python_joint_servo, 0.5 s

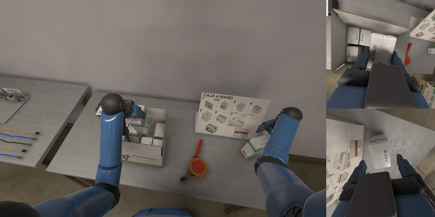R joints 40 34 60 0 -94 33, 506 -570 202, 0 0 -100, -96 -29 0, 90. L joints -7 13 124 8 -110 3, 534 129 384, 43 -19 -88, -18 -98 12, 63. Torso joints 836. Base. Head 0 52. Camera 106 1 975, 62 0 -78, 0 -100 0
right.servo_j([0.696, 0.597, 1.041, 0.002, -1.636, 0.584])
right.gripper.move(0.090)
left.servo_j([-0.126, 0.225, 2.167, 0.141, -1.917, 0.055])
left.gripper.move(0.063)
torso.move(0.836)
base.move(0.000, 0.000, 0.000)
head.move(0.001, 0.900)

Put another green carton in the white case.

right.servo_j([0.698, 0.617, 0.853, 0.003, -1.463, 0.581])
left.servo_j([-0.199, 0.333, 1.908, 0.053, -1.901, 0.071])
left.gripper.move(0.053)
